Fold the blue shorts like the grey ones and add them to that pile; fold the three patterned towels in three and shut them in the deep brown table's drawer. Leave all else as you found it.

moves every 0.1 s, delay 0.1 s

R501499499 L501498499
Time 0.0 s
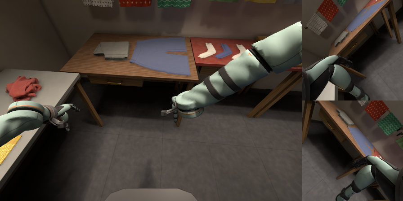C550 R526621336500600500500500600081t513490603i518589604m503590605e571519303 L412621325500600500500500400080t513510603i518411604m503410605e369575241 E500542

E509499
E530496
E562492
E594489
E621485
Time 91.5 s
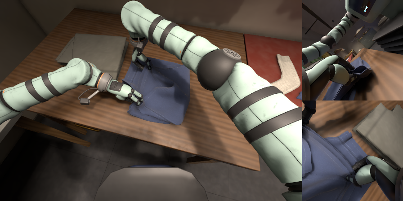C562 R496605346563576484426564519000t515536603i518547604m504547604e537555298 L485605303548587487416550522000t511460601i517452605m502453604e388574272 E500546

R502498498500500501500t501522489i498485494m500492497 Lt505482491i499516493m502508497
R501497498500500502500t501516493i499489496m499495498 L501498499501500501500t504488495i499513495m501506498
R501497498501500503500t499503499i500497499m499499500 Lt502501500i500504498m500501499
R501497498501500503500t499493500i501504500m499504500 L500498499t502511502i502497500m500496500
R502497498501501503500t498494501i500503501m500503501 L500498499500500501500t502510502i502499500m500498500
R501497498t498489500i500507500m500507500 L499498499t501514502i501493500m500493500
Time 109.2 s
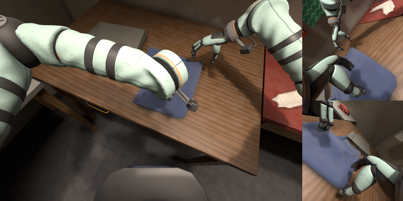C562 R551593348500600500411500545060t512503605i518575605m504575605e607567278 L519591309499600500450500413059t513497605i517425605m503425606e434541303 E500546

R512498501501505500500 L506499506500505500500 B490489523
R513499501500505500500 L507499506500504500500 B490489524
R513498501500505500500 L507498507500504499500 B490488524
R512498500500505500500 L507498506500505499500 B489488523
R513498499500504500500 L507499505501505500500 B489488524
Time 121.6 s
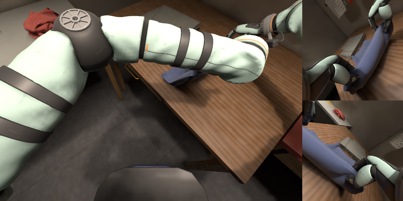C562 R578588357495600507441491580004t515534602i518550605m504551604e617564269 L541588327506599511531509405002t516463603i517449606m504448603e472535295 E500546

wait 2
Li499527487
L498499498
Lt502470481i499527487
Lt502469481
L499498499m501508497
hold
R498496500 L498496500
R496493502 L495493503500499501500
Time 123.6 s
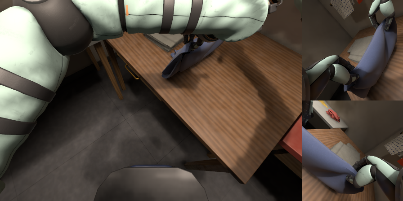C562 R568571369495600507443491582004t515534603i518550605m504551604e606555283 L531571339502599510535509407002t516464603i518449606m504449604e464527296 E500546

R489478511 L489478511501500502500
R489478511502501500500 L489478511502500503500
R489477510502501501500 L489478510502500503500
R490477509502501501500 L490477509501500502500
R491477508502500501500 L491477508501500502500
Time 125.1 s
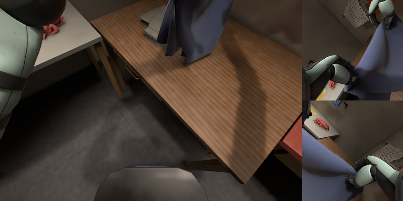C562 R558539382491599514446483582004t515534602i518550605m504551604e588535295 L521539352494598517535518408002t516463603i518449606m504449604e463513293 E500546

hold
hold
hold
R498497498
R498497497 L498497497
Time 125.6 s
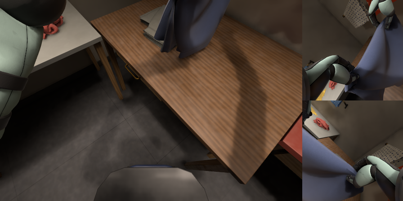C562 R558539382491598515446483582004t514534602i517550605m504550604e588535295 L521539352494598517535518408002t516463603i518449606m504449604e463513293 E500546

hold
hold
hold
hold
hold
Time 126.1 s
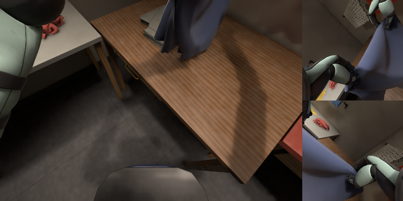C562 R558539382491598515446483582004t514534602i517550605m504550604e589535295 L521539352494598517535518408002t516463603i518449606m504449604e463513293 E500546

hold
hold
hold
hold
hold
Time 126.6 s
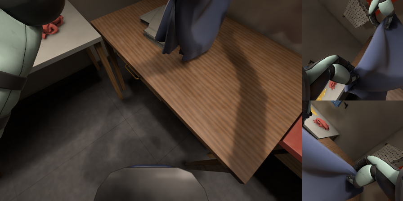C562 R558539382491598515446483582004t514534602i517550605m504550604e589535295 L521539352494598517535518408002t516463603i518449606m504449604e463513293 E500546

hold
hold
hold
hold
hold
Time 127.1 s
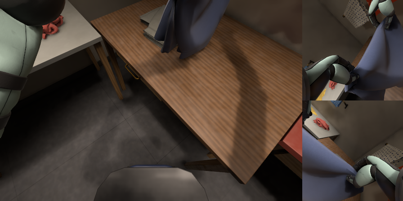C562 R558539382491598515446483582004t514534602i517550605m504550604e589535295 L521539352494598517535518408002t516463603i518449606m504449604e463513293 E500546

hold
hold
hold
hold
hold
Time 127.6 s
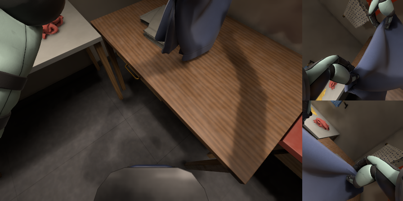C562 R558539382491598515446483582004t514534602i517550605m504550604e589535295 L521539352494598517535518408002t516463603i518449606m504449604e463513293 E500546

hold
hold
hold
hold
hold
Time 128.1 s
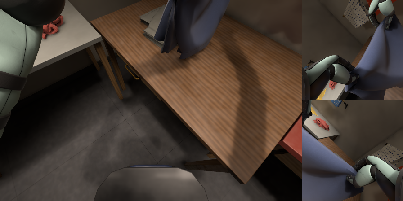C562 R558539382491598515446483582004t514534602i517550605m504550604e589535295 L521539352494598517535518408002t516463603i518449606m504449604e463513293 E500546

hold
hold
hold
hold
E500499
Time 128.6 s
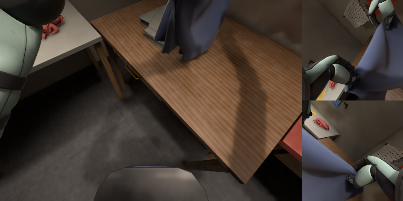C562 R558539382491598515446483582004t514534602i517550605m504550604e589535295 L521539352494598517535518408002t516463603i518449606m504449604e463513293 E500546

E500484
E500457
E500430
E500418
E500429
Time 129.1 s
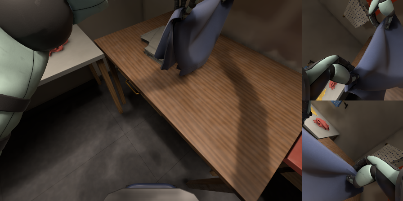C554 R558541379491598515446483582004t514534602i517550605m504550604e589538292 L521541349494598517534518408002t516463603i518449606m504449604e463515290 E500537

E500456
hold
hold
hold
hold
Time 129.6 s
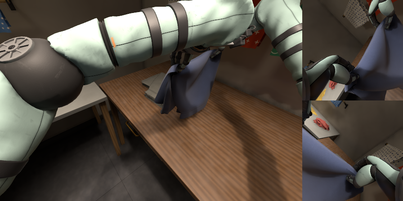C540 R558546376491598515446483582004t514534602i517550605m504550604e589542289 L521546346494598517534518408002t516463603i518449606m504449604e463520287 E500523

hold
hold
hold
hold
R496496494501501500500 L494497496500501500500
R492495489501503500500 L489496493500503500500
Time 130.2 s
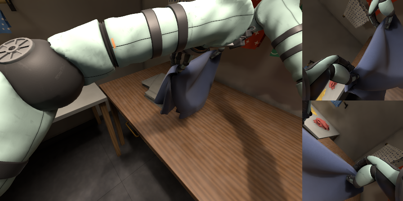C540 R558546376491598515446483582004t514534602i517550605m504550604e589542289 L521546346494598517534518408002t516463603i518449606m504449604e463520287 E500523

R488494483501505501500 L482494490501505500500
R485493479501506501500 L477493488501506500500
R484492477501506501500 L476493487501507501500
R483493477501506501500 L476493487500507501500
R484493478500506501500 L476493488500506500500
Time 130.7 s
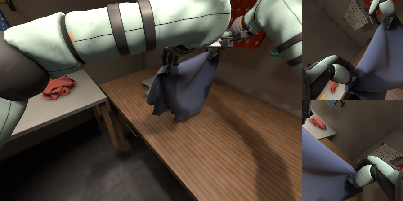C540 R552544368491598518454480586004t514534602i517550605m504551604e596545286 L512544342495598520525520405002t517463603i518449606m504449604e448518290 E500523

R484493478500506501500 L477493489501506500500
R483493477501506500500 L478493488501507501500
R484493478501507500500 L477493488500507501500
R484492478501506501500 L478492489500506500500
R483491478501506501500 L478492489501506500500
